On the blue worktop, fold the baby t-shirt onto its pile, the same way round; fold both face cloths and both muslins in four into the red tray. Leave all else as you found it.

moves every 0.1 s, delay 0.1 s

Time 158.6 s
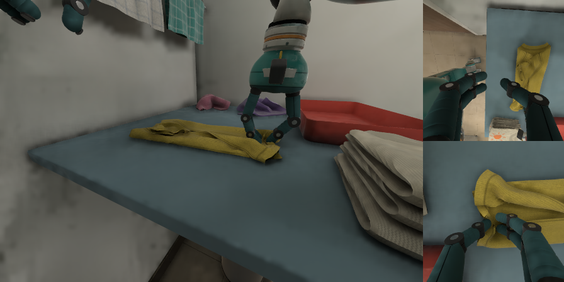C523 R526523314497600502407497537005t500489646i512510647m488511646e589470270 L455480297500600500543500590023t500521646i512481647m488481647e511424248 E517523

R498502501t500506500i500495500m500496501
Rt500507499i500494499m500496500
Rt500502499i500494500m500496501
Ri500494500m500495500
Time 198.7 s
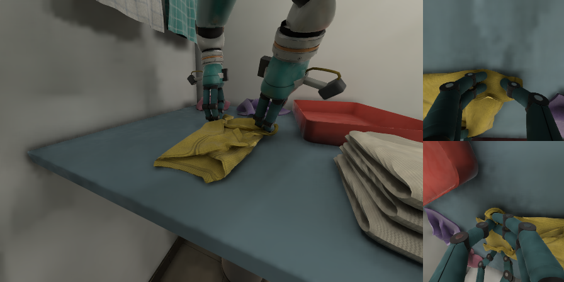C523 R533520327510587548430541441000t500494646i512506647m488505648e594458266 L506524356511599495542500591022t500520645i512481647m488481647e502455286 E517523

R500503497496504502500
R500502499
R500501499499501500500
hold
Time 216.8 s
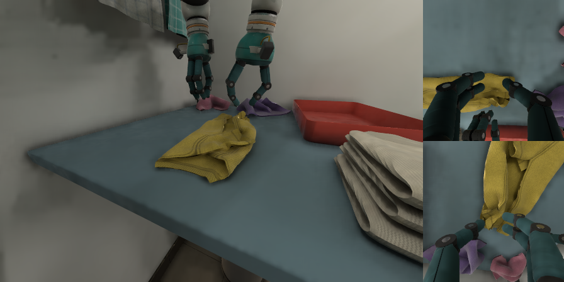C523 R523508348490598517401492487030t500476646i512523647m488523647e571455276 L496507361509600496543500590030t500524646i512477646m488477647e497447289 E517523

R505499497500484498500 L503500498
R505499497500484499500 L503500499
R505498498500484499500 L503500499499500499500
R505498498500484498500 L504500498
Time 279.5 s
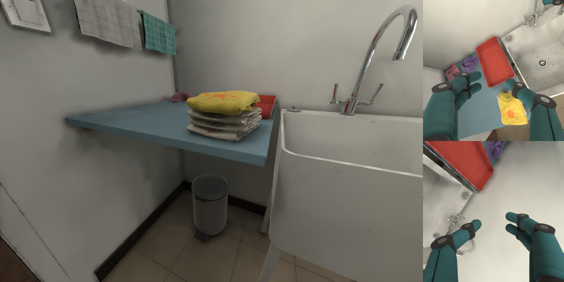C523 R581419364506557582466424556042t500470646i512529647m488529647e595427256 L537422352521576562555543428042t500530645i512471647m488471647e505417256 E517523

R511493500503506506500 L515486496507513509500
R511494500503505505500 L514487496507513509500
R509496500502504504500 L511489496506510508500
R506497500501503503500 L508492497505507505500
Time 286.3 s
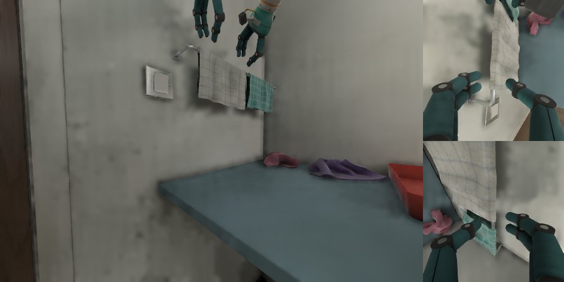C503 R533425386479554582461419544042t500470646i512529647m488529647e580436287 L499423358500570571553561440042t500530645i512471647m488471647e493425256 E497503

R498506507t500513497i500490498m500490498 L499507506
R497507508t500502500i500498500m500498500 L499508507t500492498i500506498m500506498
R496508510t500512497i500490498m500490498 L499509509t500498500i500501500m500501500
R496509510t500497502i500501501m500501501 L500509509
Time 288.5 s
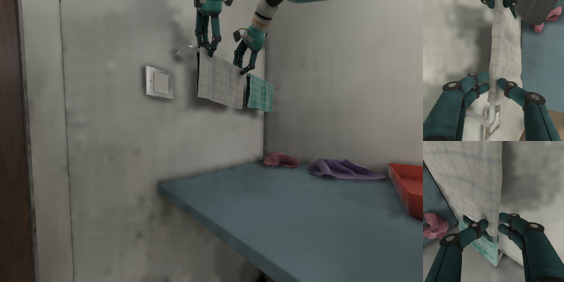C503 R531432394479554581461419543015t500483645i512515647m488515647e573439290 L499431365499570571553561441012t500515645i512485647m488487647e492429261 E497503

Rt500504500i500493499m500494499 Lt500495500i500505500m500507499
Rt500505500i500492499m500493499 Lt500494500i500505500m500509499
Rt500505500i500497499 Lt500499499i500505500m500504498
Rt500502499i500495498m500496499 Li500505500
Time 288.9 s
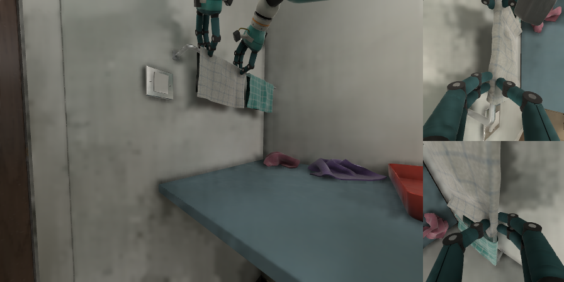C503 R530431394478554582461419543011t500486646i512514649m488513648e573439290 L499431365499570571553561441006t500513647i512492647m488487649e492429261 E497503

Rt500507497i500491496m500493497 Li500506500
Rt500510496i500488496m500490496 Li500506500
Rt500511496i500487496m500489496 Lt500496499i500502499m500506498
Lt500492497i500504497m500508497
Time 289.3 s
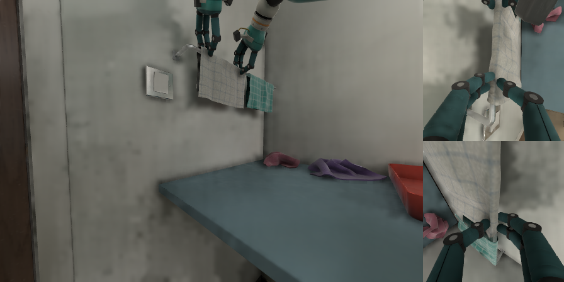C503 R530431394479554582461419543010t500486646i512514648m488513648e573439290 L499431365499570571553561441006t500514646i512495648m488488648e492429261 E497503

Li500505497m500508497
Li500504497
Li500504498
hold
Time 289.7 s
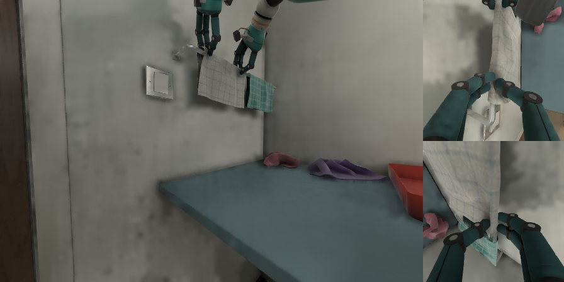C503 R530431394478554582461419543010t500486646i512514649m488512648e573439290 L499431365499570571553561441003t500511645i512495647m488488648e492429261 E497503

hold
hold
hold
hold
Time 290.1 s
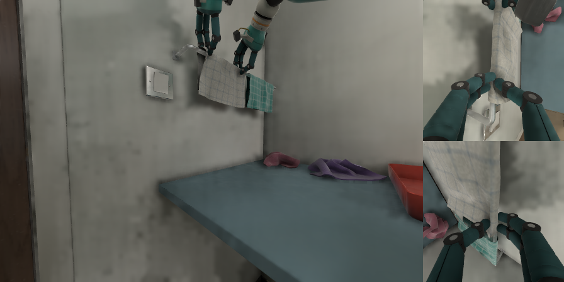C503 R530431394478554582461419543010t500486646i512514649m488512648e573439290 L499431365499570571553561441002t500511645i512496646m488488648e492429261 E497503

hold
hold
hold
hold
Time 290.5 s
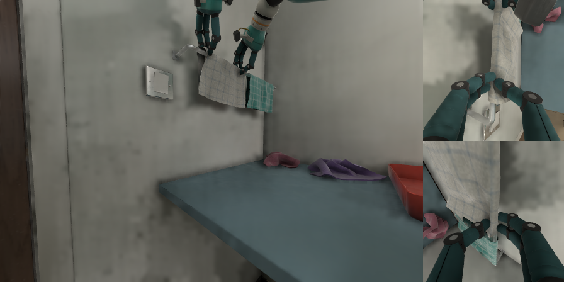C503 R530431394478554582461419543010t500486646i512514649m488512648e573439290 L499431365499570571553561441002t500511645i512496646m488488648e492429261 E497503

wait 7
Rt500514494i500486494m500487495 L500502501
R501501500t500521490i500479491m500481492 L500501500
R502501499t500527485i500474487m500476488
R502500499t500528485 L500500500
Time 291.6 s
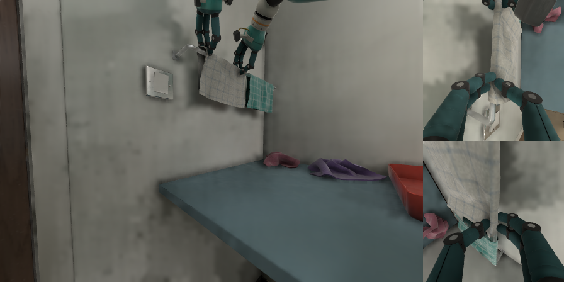C503 R530431394478554582461419543009t500486646i512514648m488512648e573439290 L499431365499570571553561441001t500510645i512496646m488488648e492429261 E497503

R502500499 L501499500
R500502501t500524486 L501500500i500503499
R499504502t500518490i500479490m500483492 L500501501t500497499i500503499m500507498
Rt500514492i500482492m500486493 L501501500t500496499m500507498
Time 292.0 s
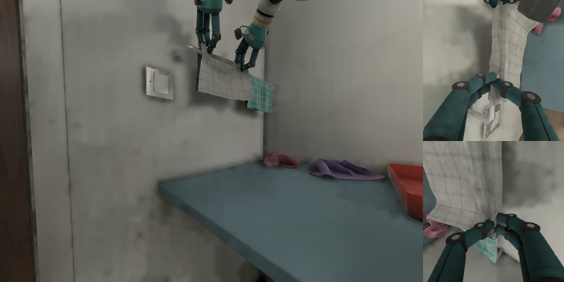C503 R531430393479553582461418543000t500493643i512511647m488508646e574439290 L499430365499570571553561441000t500507644i512497646m488490647e491429261 E497503

R500503501t500511495i500485494m500489495 L501500500t500496498i500504498m500508497
Rt500507498i500488496m500492497 L501500499t500495498i500505498m500509497
R501502500t500502499i500492497m500495498 L501500499t500494497i500506497m500509496
Rt500501500i500493498m500497499 L502500499m500509497
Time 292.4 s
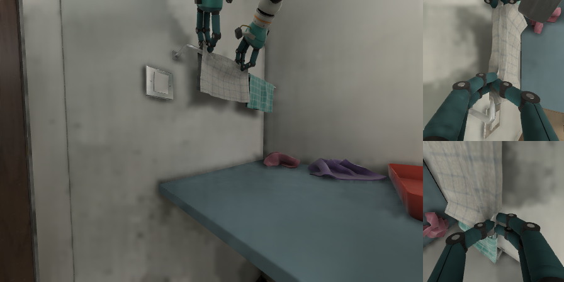C503 R532430393479554582461419543000t500493644i512511647m488508646e575439290 L499429364498570571553561441000t500505643i512499645m488492646e492428260 E497503

R501502500 L501499500t500494497i500505497m500509496
R501501500 L501499500t500493497i500506497m500510496
R502501500 L501499499i500507497
Rm500497499 Lt500492496m500510495
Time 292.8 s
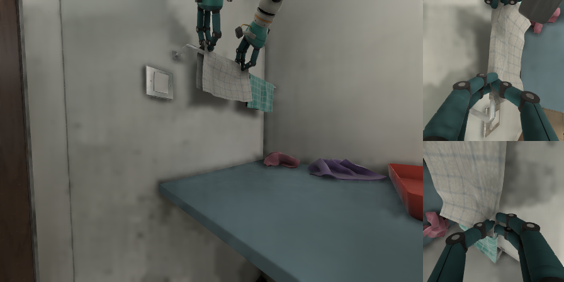C503 R532430393478554582461419543001t500492644i512511648m488507646e575439290 L500429364499570571553561441000t500505643i512500645m488493646e491428261 E497503

R502501499 L501498499t500494497i500505497m500509496
hold
R501500499t500503499i500492497m500496499 L501498500
R501500499t500505498m500495498 L501499499
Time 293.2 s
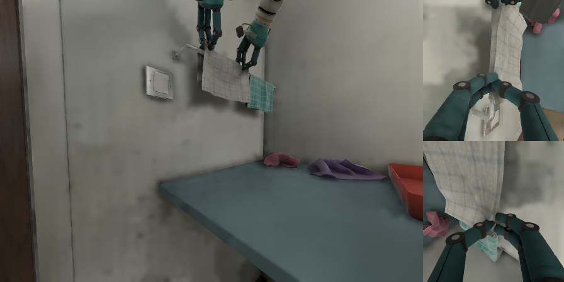C503 R532430392479554582461419543000t500491644i512510647m488507646e576439289 L500428364499570571553561441000t500505643i512500645m488493646e491428260 E497503

Ri500492497 L500499499i500506498
R501500500t500507497i500492497m500493497 L501499499
R501499499t500508497
Rt500504499i500494498m500496499 L501499500
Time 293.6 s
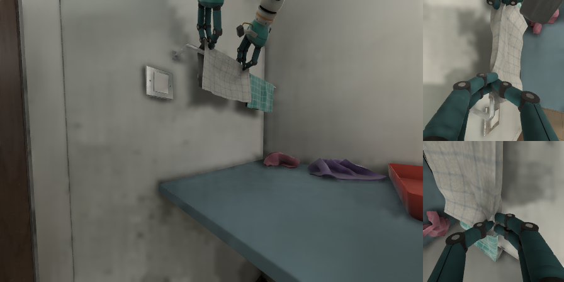C503 R533429392479554581461419543000t500491644i512508647m488507646e576439289 L500428363499570571553561441000t500505643i512500645m488493646e491428260 E497503

Rt500505498m500495498
R500500500t500506497i500493497m500494497
Rt500507497i500493497m500493497
Rt500508497i500492497m500492497 L499500500
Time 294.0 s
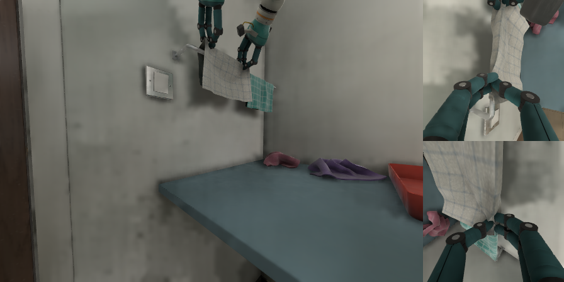C503 R533429392479554581461419544000t500491645i512508647m488508647e576438289 L500427363499570571553561441000t500505643i512500645m488493646e491428260 E497503

Rt500509496i500491496
Rt500510496m500491496
Ri500490496m500490496
Rt500511495i500490495
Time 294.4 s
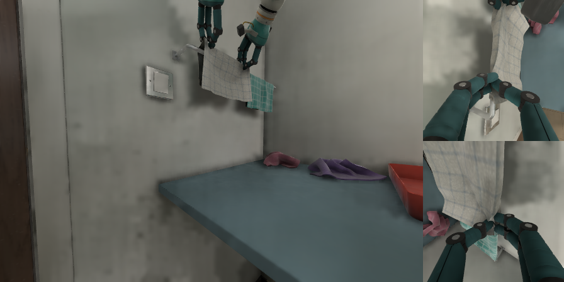C503 R533429392479554581461419543000t500491645i512507647m488508647e576438289 L500427363499570571553561441000t500505643i512500645m488493646e491428260 E497503

Rt500512494i500489495m500489495
Rt500513494i500488495m500488495
Rt500514493i500488494m500487494
Ri500487494
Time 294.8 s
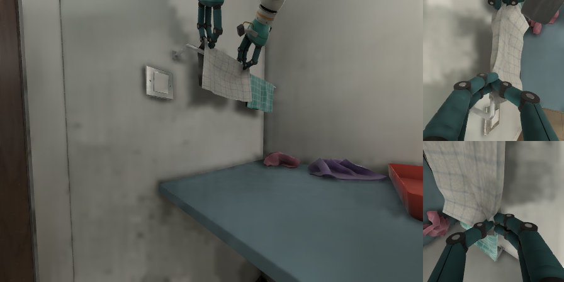C503 R533429392479554581461419543000t500491645i512507647m488508647e576438289 L500427363499570571553561441000t500505643i512500645m488493646e491427260 E497503

Rt500515492m500486493
Rt500516492i500486493
Rt500517491i500485493m500485493 B499501498
Rt500518491 B493506489
Rt500518490i500484492m500484492 B483514475
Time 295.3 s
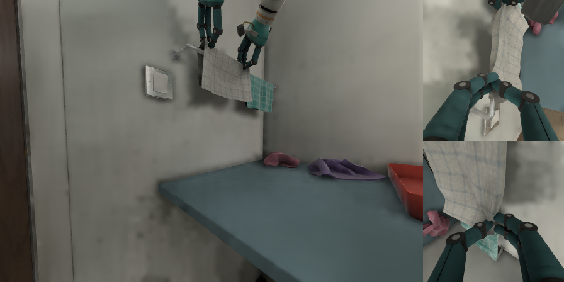C503 R533429392478554581461419544000t500491645i512507647m488508647e576438289 L500428363499570571553561441000t500505643i512500645m488493646e491427260 E497503

Rt500519490i500483492m500483492 B474522460
Rt500520489i500483491m500483491 B468528449
Ri500482491m500482491 B465532444
Rt500521488 B465531445
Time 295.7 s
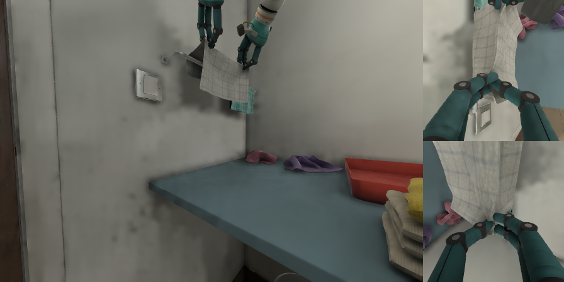C503 R533429392478554582461419543000t500491645i512507647m488508647e576439289 L500427363498570571553561441000t500505643i512500645m488493646e491428260 E497503

Rt500522487i500481490m500481490 B469528451
Rt500523487i500480490m500480490 B475522461
Rt500523486i500480489m500480489 B484513475
Rt500524486m500479489 B494505489
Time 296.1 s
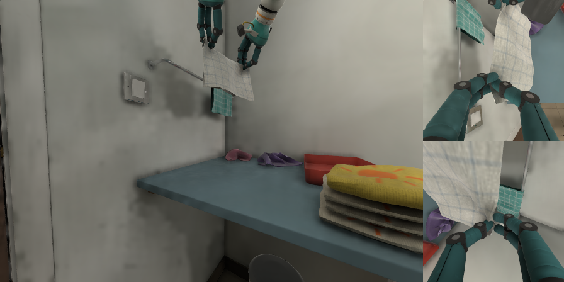C503 R533429391479554582461419543000t500491645i512507647m488508647e577439291 L500427363499570571553561441000t500505643i512500645m488493646e491428262 E497503

B501502493
B504503485
B505507472
B505511460
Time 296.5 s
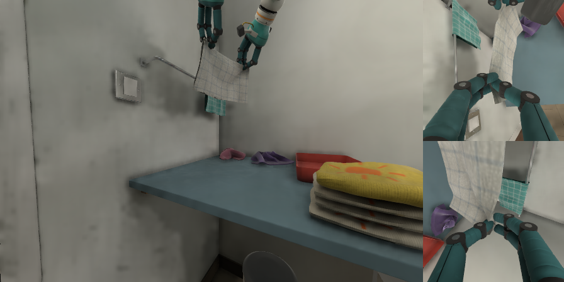C503 R533429392479554581461419544000t500491645i512507647m488508647e576438289 L500428363499571571553561441000t500505643i512500645m488493646e491427260 E497503

L499499498 B505513450
B507515441
B508517434
B509519428
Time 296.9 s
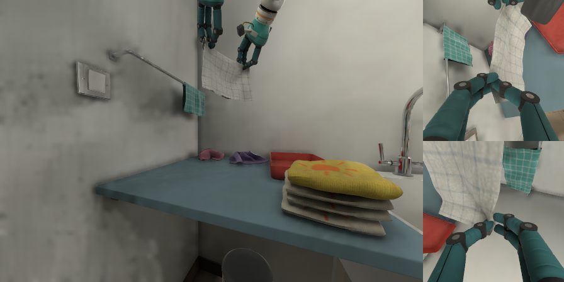C503 R533429392479554581461419543000t500491645i512507647m488508647e576439289 L500428363499570571553561441000t500505643i512500645m488493646e491428260 E497503

B510520424
B510520422
B510519423
B510519423
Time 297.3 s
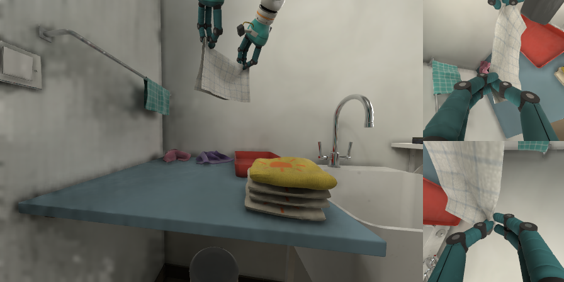C503 R533429392478554581461419543000t500491645i512507647m488508647e576439289 L500427363498570571553561441000t500505643i512500645m488493646e491428260 E497503

B510519426
B509518431
B508516438
B507514445
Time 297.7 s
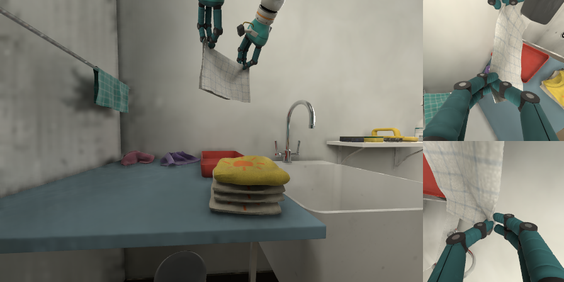C503 R533429392478554581461419543000t500491645i512507647m488508647e575439291 L500428363498570571553561441000t500505643i512500645m488493646e491428260 E497503

B506512455
B505509464
R500500500 B503506475
B501503487
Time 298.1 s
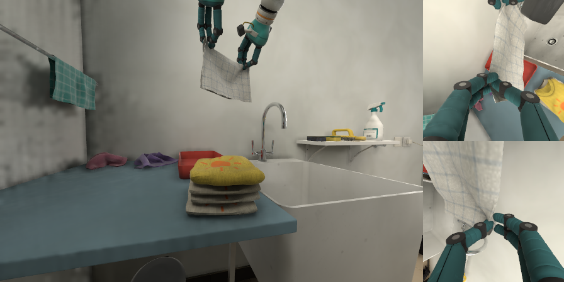C503 R533429392478554581461419543000t500491645i512507647m488508647e577439289 L500428363498570571553561441000t500505643i512500645m488493646e491428260 E497503

hold
hold
hold
hold
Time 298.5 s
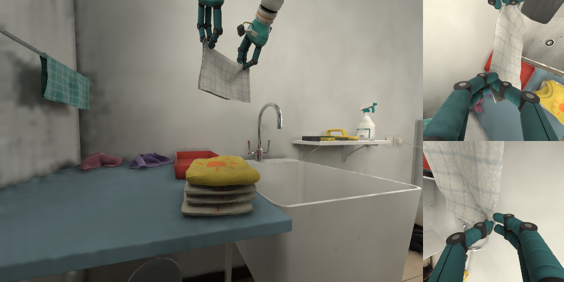C503 R533429392478554581461419543000t500491645i512507647m488508647e576439289 L500427363499570571553561441000t500505643i512500645m488493646e491428260 E497503

hold
hold
hold
hold
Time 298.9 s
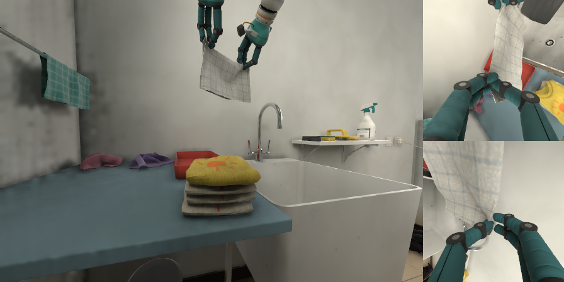C503 R533429392479554581461419543000t500491645i512507647m488508647e576439289 L500428363499570571553561441000t500505643i512500645m488493646e491428260 E497503

hold
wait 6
R495502498499501500500 L493502500500502500500
R489504496499503500500 L485504500499503500500
R481507493499505500500 L476507500499505500500
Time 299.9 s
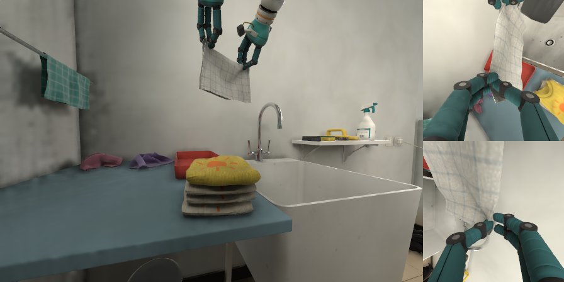C503 R532430391479554581461419544000t500491645i512507647m488508647e576438289 L499428363499570571552561440000t500505643i512500645m488493646e491428260 E497503

R477509492498506500500 L470510501499507500500
R475511491497506500500 L468512501499508500500
R475512491497507500500 L468513501498508500500
R475512490497507500500 L468513500498508500500
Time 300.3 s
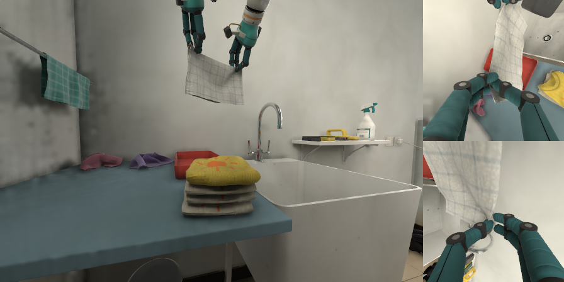C503 R523433388486557581465420549000t500491645i512507647m488508647e572438290 L488432363506571570546560435000t500505643i512500645m488493646e492428259 E497503

R474512490497506499500 L468514500498508500500
R475513490497507500500 L469514499498508500500
R475514489496507501500 L469514499498508500500
R475515488495507501500 L470516499498509501500e488504514
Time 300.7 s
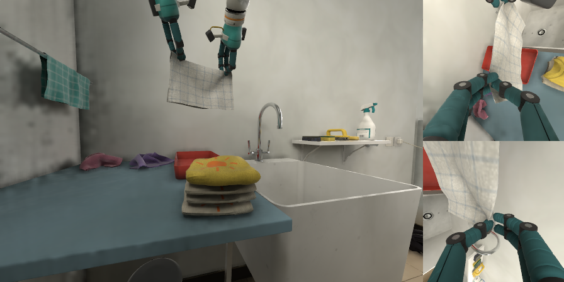C503 R511440383495561579471423557000t500491645i512507647m488508647e562438291 L473438363516573566537558427000t500505643i512500645m488493646e487426262 E497503

R476516487495507501500e478497499 L470517499498509501500e487506516
R476517485495507501500 L470518500497509500500
R476516484495507501500 L470516499497509500500
R476518484494508501500 L471519498497509500500
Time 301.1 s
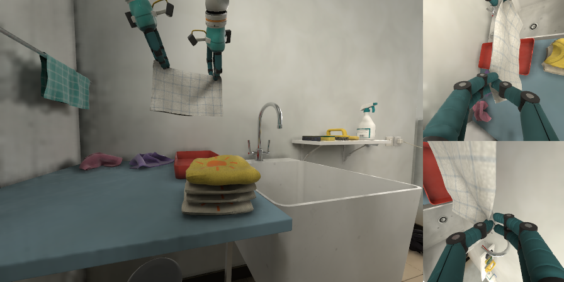C503 R502445378502566575478427564000t500491645i512507647m488508647e555438291 L461444363523575562527556422000t500505643i512500645m488493646e483427267 E497503

R477517483495508501500 L471519498498509500500
R476517483495507501500 L472518499498510501500
R476516483495507501500 L473518499497510501500
R475515483495508502500 L473516498497509501500e474498511
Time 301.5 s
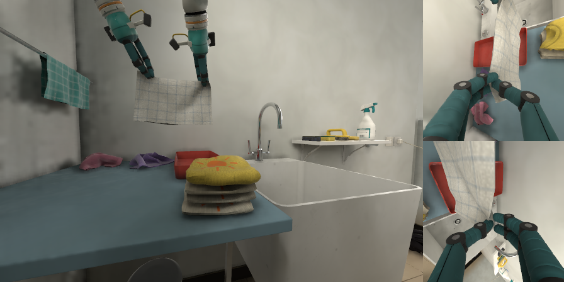C503 R492453371509572569487432572000t500491645i512507647m488508647e544439291 L449452363531577555515553417000t500505643i512500645m488493646e474427273 E497503

R474514482496509503500 L472516498498509501500
R473513481496509503500 L472514498498510502500
R472514481496509502500 L471516498498510502500
R473513482497508502500 L472514498498510502500
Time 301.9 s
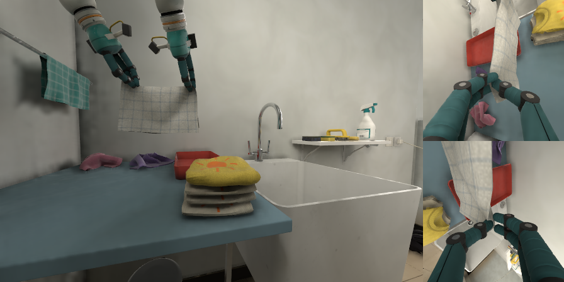C503 R481460363515576563499437577000t500491645i512507647m488508647e532441288 L437460362537580547502550414000t500505643i512500645m488493646e462428278 E497503

R474513482497508503500 L475515498498510502500
R477515484496509503500 L479516499498509502500
R480517486496509503500 L483517500498509501500
R483519488497508503500 L486520502498509501500
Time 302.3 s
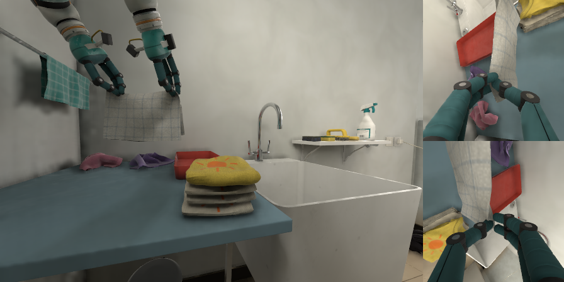C503 R468468354520581555513442580000t500491645i512507647m488508647e513444280 L425467361542582538486548413000t500505643i512500645m488493646e448432284 E497503

R486522490498507502500 L490523503498508501500
R489525491499506502500 L493526503499506502500e489511507
R490529491499505502500 L494529503499506502500
R493532493498505503500 L495532503499506502500
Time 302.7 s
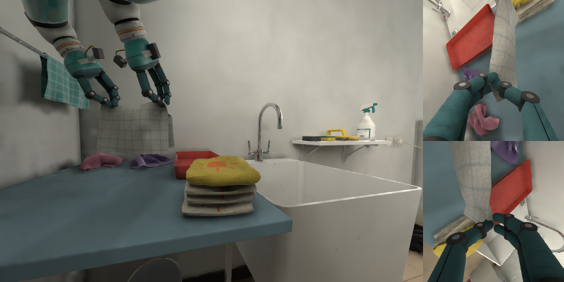C503 R463476350523583551522445580000t500491645i512507647m488508647e508448278 L422476362544584532476545414000t500505643i512500645m488493646e443437286 E497503

R493533494498506503500 L496534503499506501500
R495528496499505502500 L497529502499505501500
R497521497499503501500 L498520502500504501500
R500511499 L500510501
